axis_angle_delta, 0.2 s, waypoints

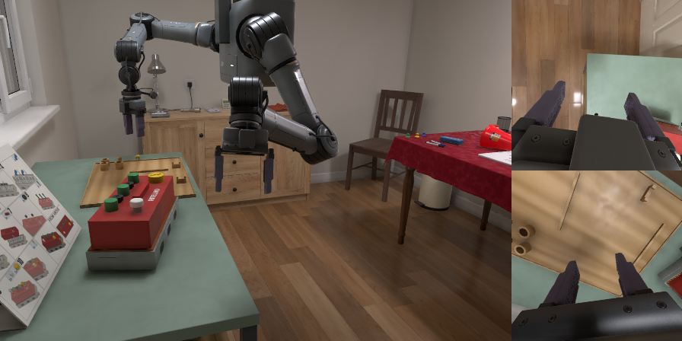R 409 -160 203, 0 0 -100, -57 82 -1, 56. L 221 594 227, 16 41 -90, 98 -19 9, 94. Base. Camera 451 1330 511, -31 -90 -31, -94 33 1

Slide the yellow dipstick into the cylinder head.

right position: -0.1 0.2 0.0; rotation: 0.34 0.68 0.66 0.2
left position: 0.0 0.1 0.1; rotation: 0.81 -0.40 -0.42 0.1
base: 0.2 -2.4 -0.8
